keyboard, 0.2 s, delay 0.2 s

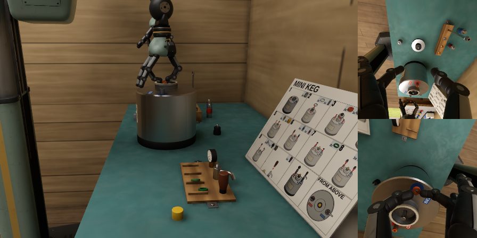R -51 143 954, 2 100 -3, -91 1 -41, 11, tips 0 -16 129, 23 85 142, 0 12 131, -23 81 143. L -92 42 1410, 4 97 -23, 99 -1 13, 57, tips 0 38 145, 23 -101 131, 0 -37 146, -23 -100 132. Base. Camera 388, 0 28 96, 100 0 0

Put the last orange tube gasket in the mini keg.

R> a1 f11 w4 x11 thumb 0 1 0 index 0 -2 1 ring 0 -1 1
